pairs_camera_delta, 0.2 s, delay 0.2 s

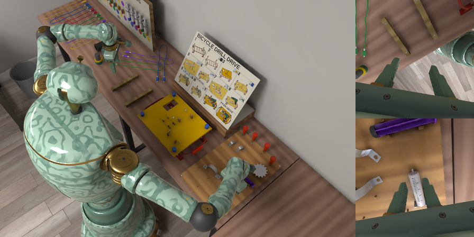R 234 312 1364, 0 57 82, 63 64 -44, 30. L -314 -269 1540, 1 56 83, -12 82 -56, 60. Base. Camera 1349, 0 -56 -83

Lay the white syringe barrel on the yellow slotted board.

R: position x=+1 y=+15 z=+21 rotation rx=+0.1 ry=+0.3 rz=-0.3 | L: position x=+0 y=+0 z=+0 | base forward=+0 left=+0 turn_left=+0.0
